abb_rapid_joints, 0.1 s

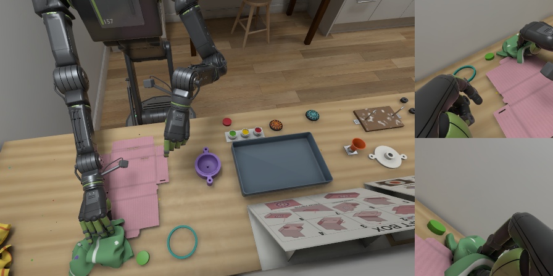R joints 59 -8 -8 12 1 7 2, 790 -80 40, 65 11 -76, 74 13 66, 1, tips 16 33 123, 21 49 125, 5 48 126, -12 47 122, -28 87 110. L joints 37 23 -24 102 35 -79 33, 562 121 132, 5 -33 -94, -99 9 -8, 42, tips 15 -9 116, 15 -88 120, 6 -44 74, -10 -40 66, -21 -39 60. Torso joints 370. Base. Camera 920 207 749, -51 7 -86, 14 99 0
T_ROB_R: MoveAbsJ [59.0,-7.5,-8.4,12.2,1.3,6.7,1.9], vmax, fine, tool0;
T_ROB_R: g_MoveTo 0.6;
T_ROB_R: Set_thumb [15.9,32.7,123.3];
T_ROB_R: Set_index [20.9,49.0,125.2];
T_ROB_R: Set_middle [4.6,47.6,125.9];
T_ROB_R: Set_ring [-12.0,46.8,122.0];
T_ROB_R: Set_little [-27.8,87.4,109.8];
T_ROB_L: MoveAbsJ [36.5,22.8,-24.1,102.4,35.1,-79.0,32.6], vmax, fine, tool0;
T_ROB_L: g_MoveTo 42.2;
T_ROB_L: Set_thumb [15.2,-8.9,116.5];
T_ROB_L: Set_index [14.6,-88.5,120.4];
T_ROB_L: Set_middle [6.0,-43.8,74.2];
T_ROB_L: Set_ring [-9.9,-39.8,66.2];
T_ROB_L: Set_little [-21.4,-39.1,59.9];
Set_torso [369.5];
Set_base [0.0,0.0,0.0];

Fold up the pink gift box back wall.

T_ROB_R: MoveAbsJ [58.7,-7.5,-8.5,12.2,1.4,6.9,2.0], vmax, fine, tool0;
T_ROB_R: g_MoveTo 0.0;
T_ROB_R: Set_thumb [19.3,65.7,107.7];
T_ROB_R: Set_index [18.6,27.3,113.6];
T_ROB_R: Set_middle [5.3,36.6,119.4];
T_ROB_R: Set_ring [-12.0,47.5,121.9];
T_ROB_R: Set_little [-27.9,88.6,109.7];
T_ROB_L: MoveAbsJ [37.5,23.4,-26.9,101.9,36.7,-77.5,26.1], vmax, fine, tool0;
T_ROB_L: g_MoveTo 68.5;
T_ROB_L: Set_thumb [15.3,11.2,123.7];
T_ROB_L: Set_index [15.4,-101.9,125.4];
T_ROB_L: Set_middle [5.8,-44.0,74.3];
T_ROB_L: Set_ring [-9.9,-39.7,66.2];
T_ROB_L: Set_little [-21.2,-39.2,60.3];
